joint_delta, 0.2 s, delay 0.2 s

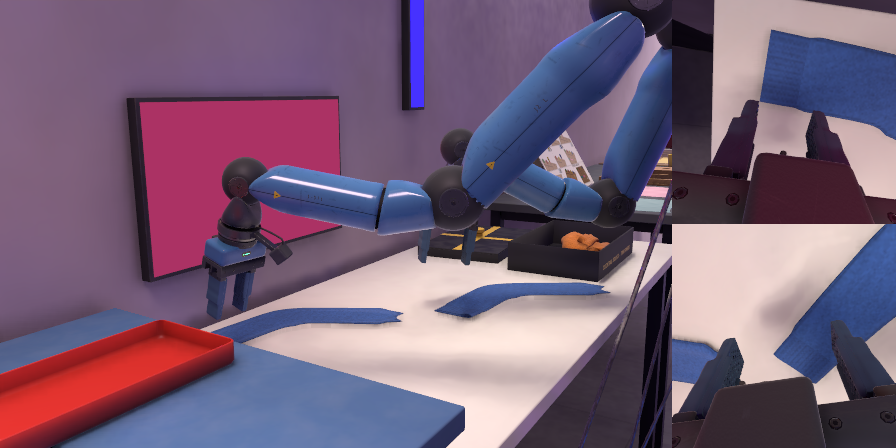R joints -38 16 103 -4 -111 82, 450 55 95, 13 3 -99, -71 -70 -11, 80. L joints 29 35 66 8 -88 -31, 633 481 76, 28 -1 -96, -5 -100 -1, 45. Torso joints 642. Base. Camera -141 1179 403, 60 -78 -18, -79 -61 -3

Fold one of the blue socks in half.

R460652243568551637500
